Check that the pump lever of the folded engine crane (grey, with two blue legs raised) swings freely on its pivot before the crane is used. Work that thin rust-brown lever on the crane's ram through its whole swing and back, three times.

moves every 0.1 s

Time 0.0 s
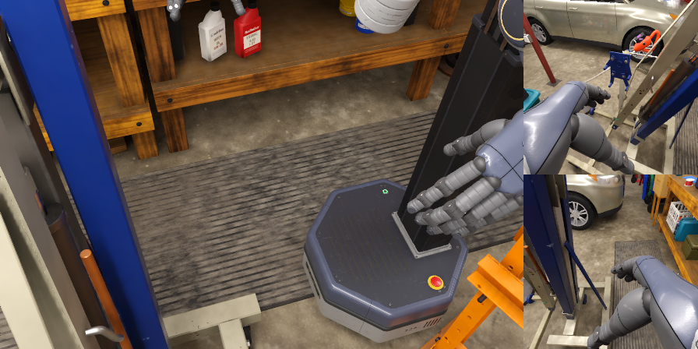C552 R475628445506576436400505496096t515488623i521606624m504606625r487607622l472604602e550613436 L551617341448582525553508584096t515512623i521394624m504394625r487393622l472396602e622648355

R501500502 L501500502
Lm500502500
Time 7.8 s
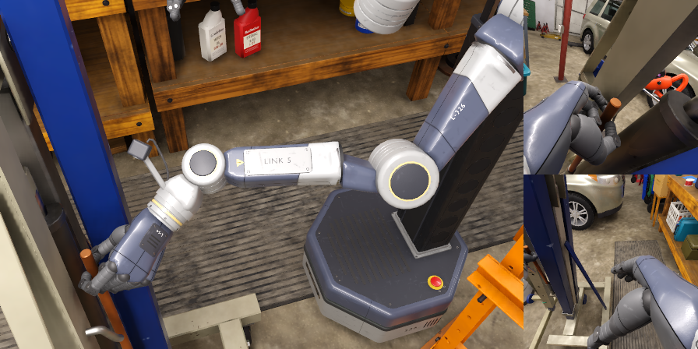C552 R474628445506576436400505496096t515488623i521606624m504606625r487607622l472604602e550613436 L433667336416553487496518598000t518461604i518439606m506456569r490460561l479461555e553648373

Li501514493m500500497r500500497l500500498
L502500502m500500497r500500497l500500498
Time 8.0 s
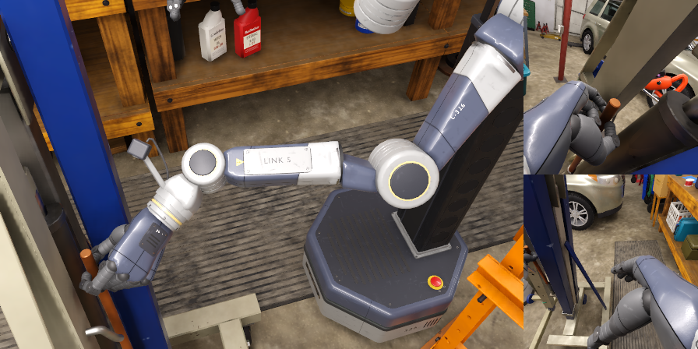C552 R474628445506576436400505496096t515488623i521606624m504606625r487607622l472604602e550613436 L433667336416553487496518598000t517460604i518439607m506456568r490460560l479461554e553648373

R501501502 Li503515492m500500497
L501500502
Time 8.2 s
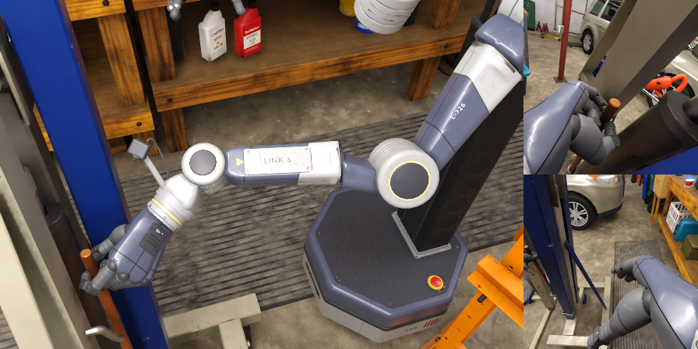C552 R475628445506576436400505496096t515488623i521606624m504606625r487607622l472604602e550613436 L433667336416553487496518598000t517460604i519440607m506456565r490460558l479461553e553648373

L501501502m500499497r500499498l500499499
L502500501t502488494i501515491
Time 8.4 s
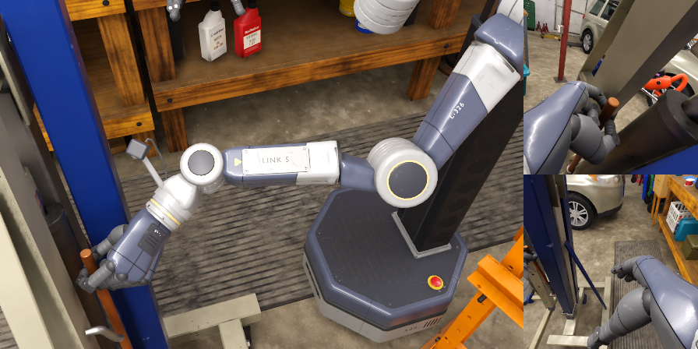C552 R474628445506576436400505496096t515488623i521606624m504606625r487607622l472604602e550613436 L433667336416553487496518598000t518459603i521443607m506456564r490460558l479461553e552648373

L502500501t502487493l500499499
L502501502t502487493i501513492r499499499l500499499
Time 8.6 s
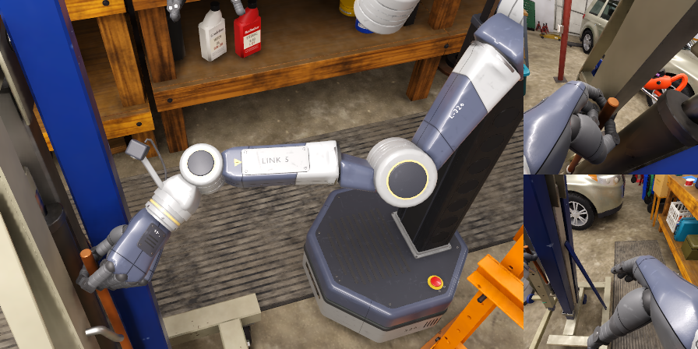C552 R474628445506576436400505496096t515488623i521606624m504606625r487607622l472604602e550613436 L433667336416553487496518598000t519458604i520445606m506454563r490459557l479460552e552648373

L501501502t501486492
Li502514491r499498499l500499499
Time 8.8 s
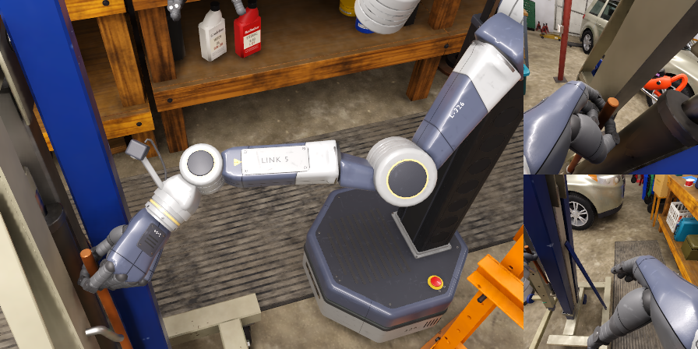C552 R475628445506576436400505496096t515488623i521606624m504606625r487607622l472604602e551613436 L433667336416553487496518598000t519457604i519446607m506454562r490459556l478459551e552648373

L500502502t502485492
hold
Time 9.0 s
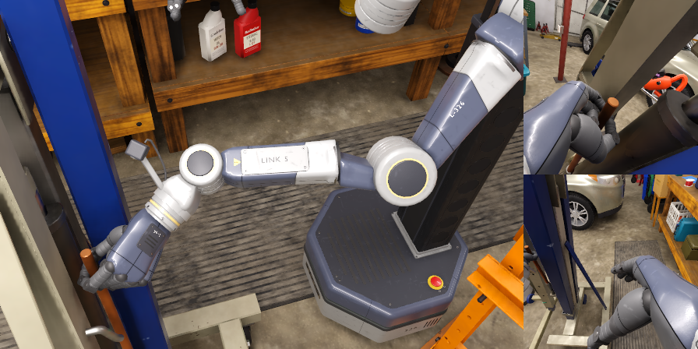C552 R475628445506576436400505496096t515488623i521606624m504606625r487607622l472604602e550613436 L432667336416553487496518598000t519457605i519447607m506454562r490458556l478458551e552647373

hold
Lt501484490i503514490r500499500
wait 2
Li503515489
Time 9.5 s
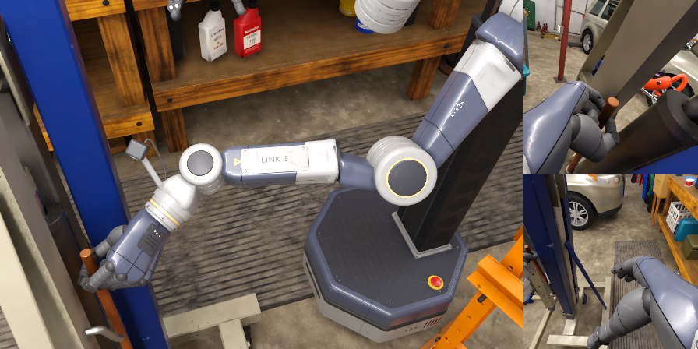C552 R475628445506576436400505496096t515488623i521606624m504606625r487607622l472604602e550613436 L432667336416553487496518598000t519457605i519447608m506454562r490457556l478458551e552647373

Le501505507
Le500509513
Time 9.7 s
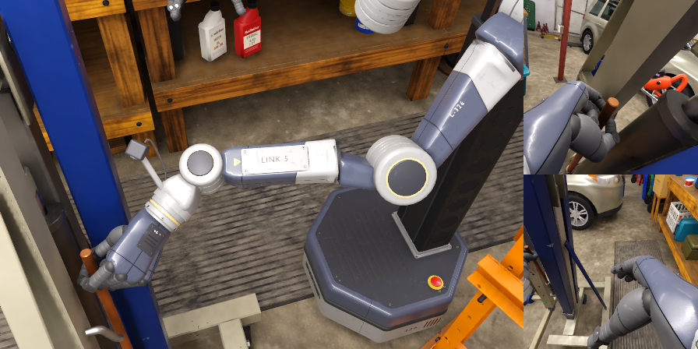C552 R475628445506576436400505496096t515488623i521606624m504606625r487607622l472604602e550613436 L432667336416553487496518598000t519457605i519447608m506454562r490457556l478458551e551648375

Lt502484489m500501501e500508514
Le499507514
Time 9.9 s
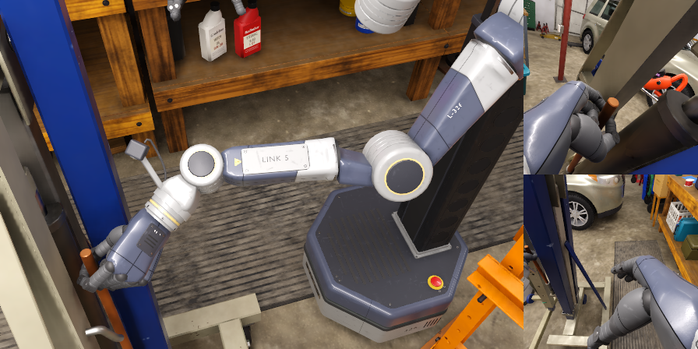C552 R475628445506576436400505496096t515488623i521606624m504606625r487607622l472604602e550613436 L432667336416553487496518598000t519457605i519447608m506454562r490457556l478458551e551650378

Le499506515
Le498504514
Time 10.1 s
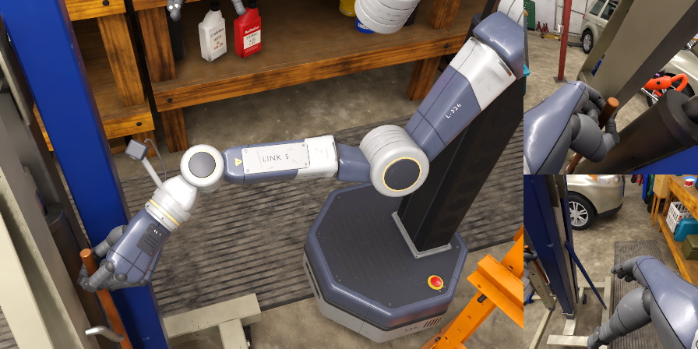C552 R475628445506576436400505496096t515488623i521606624m504606625r487607622l472604602e550613436 L432667336416553487496518598000t519457605i519447608m506454562r490457556l478458551e551652382

Le497503514
Le497503514
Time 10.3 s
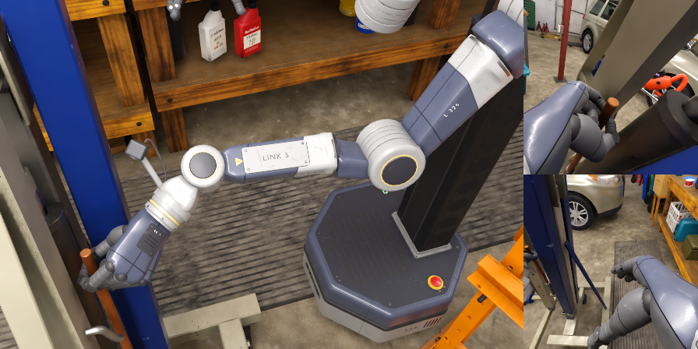C552 R475628445506576436400505496096t515488623i521606624m504606625r487607622l472604602e550613436 L432667336416553487496518598000t519457605i519447608m506454562r490457556l478458551e550653386

Le496502514
Le496500513
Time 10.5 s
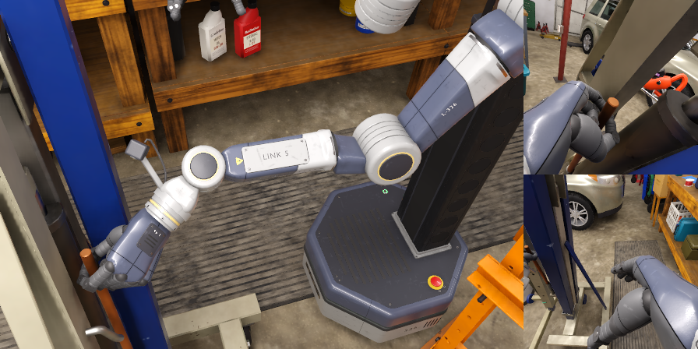C552 R475628445506576436400505496096t515488623i521606624m504606625r487607622l472604602e550613436 L432667336416553487496518598000t519457605i519447608m506454562r490457556l478458551e549653390

Le495499513
Le495498513
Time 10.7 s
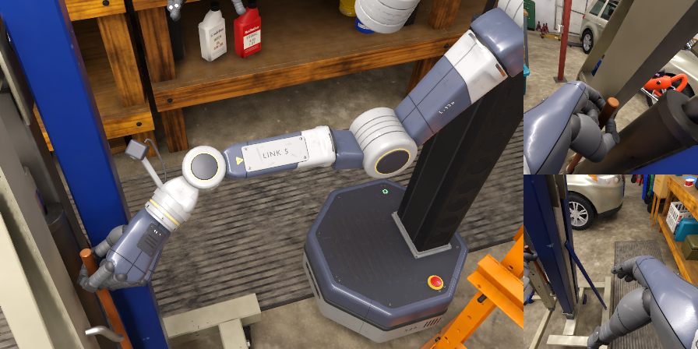C552 R475628445506576436400505496096t515488623i521606624m504606625r487607622l472604602e550613436 L432667336416553487496518598000t519457605i519447608m506454562r490457556l478458551e549654393

L501502502e496499512
L507501503499502502500e505506507
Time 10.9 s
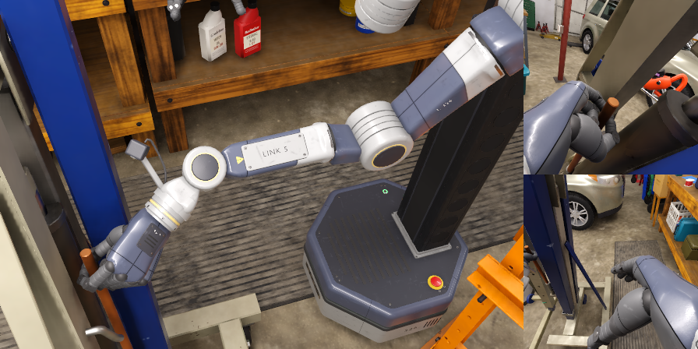C552 R475628445506576436400505496096t515488623i521606624m504606625r487607622l472604602e550613436 L432667336416553487496518598000t519457605i519447608m506454562r490457556l478458551e548653397

L514501504499505503500e516514503
L524502507498507505500
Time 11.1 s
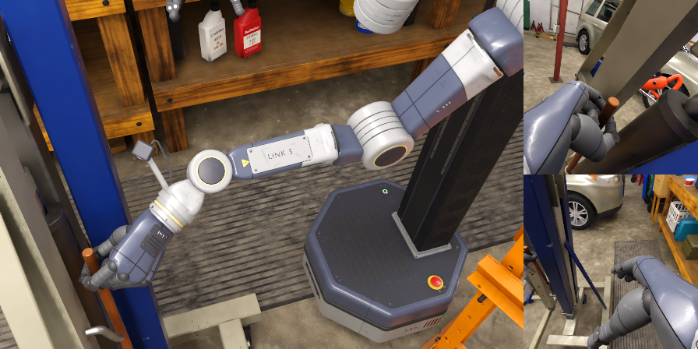C552 R474628445506576436400505496096t515488623i521606624m504606625r487607622l472604602e550613436 L434667337415551490500519598000t519456606i519447608m506454562r490457556l478458551e550656398

L532503509497510508500t501483489i503516489
L536505510496512509500
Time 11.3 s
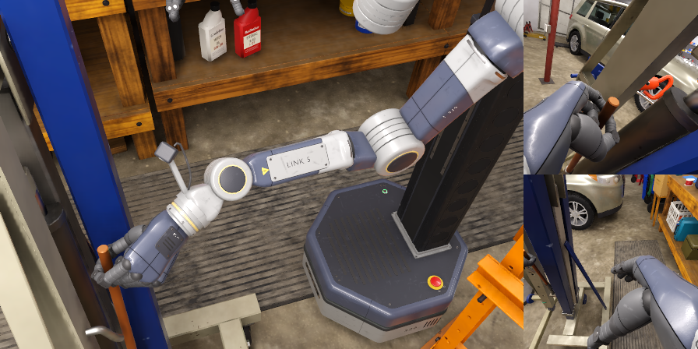C552 R474628445506576436400505496096t515488623i521606624m504606625r487607622l472604602e551613436 L439667339411546496506521598000t519456606i519447608m506454562r490457556l478458551e558662399

L536507510495512509500t502483488
L536509510495512509500i504517487
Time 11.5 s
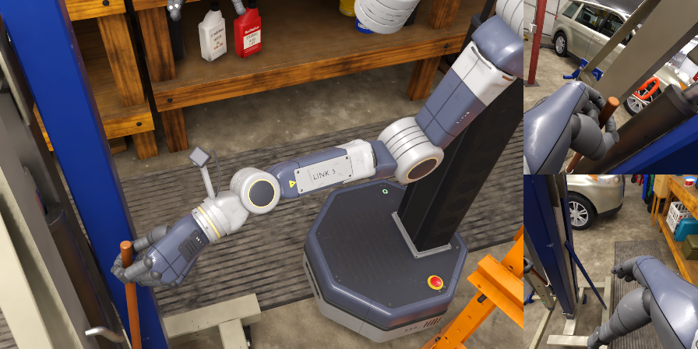C552 R475628445506576436400505496096t515488623i521606624m504606625r487607622l472604602e551613436 L444668341409542501512524596000t519456607i519446609m506455562r490457556l478458551e567667399

L536510510494512509500t502483487i504518487
L536512510493512509500
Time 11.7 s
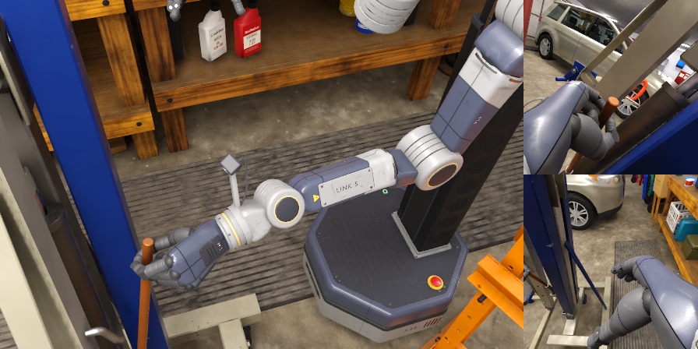C552 R474628445506576436400505496096t515488623i521606624m504606625r487607622l472604602e551613436 L453669343407535510521531593000t519455607i519446609m506455562r490457556l478458551e576670397

L535514510494511509500
L534516511496506511500
